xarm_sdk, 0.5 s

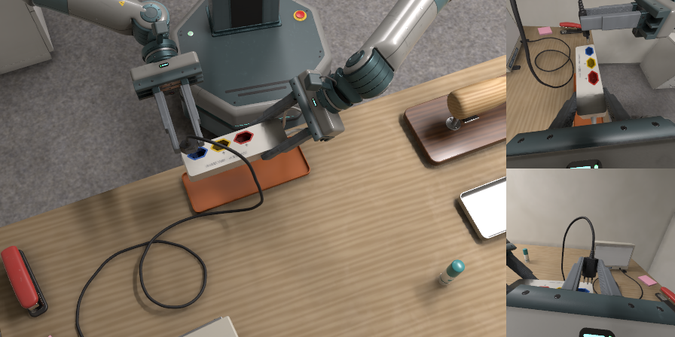R 777 -273 1030, 98 11 -14, 11 -99 -4, 34. L 750 -125 937, 0 -73 -69, -97 -17 18, 58. Camera 1322 -264 2015, -43 9 -90, 20 98 0
right.set_servo_cartesian([777.3, -272.6, 1029.9, -162.8, -81.8, -10.8])
right.set_gripper_position(223)
left.set_servo_cartesian([750.3, -125.2, 937.1, 165.3, -44.6, -69.9])
left.set_gripper_position(384)

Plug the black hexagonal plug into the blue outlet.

right.set_servo_cartesian([768.9, -260.3, 1018.0, -178.6, -85.4, 7.9])
right.set_gripper_position(158)
left.set_servo_cartesian([750.2, -125.0, 938.3, 165.1, -44.8, -69.8])
left.set_gripper_position(316)
